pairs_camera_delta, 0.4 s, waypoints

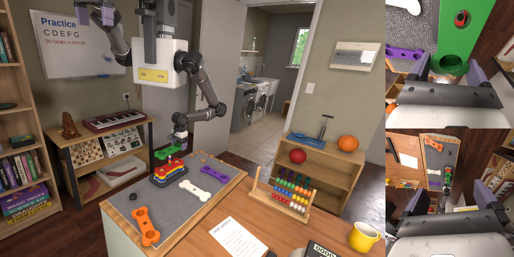R -317 -349 637, -6 92 39, -92 -20 33, 94. L -85 105 1203, -5 92 39, -76 -29 58, 75. Base. Camera 763, 6 -92 -39

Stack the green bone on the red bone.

L: position x=-2 y=+31 z=+13 rotation rx=-0.1 ry=+0.0 rz=+0.1 grip=-11 | base forward=+0 left=+0 turn_left=+0.0
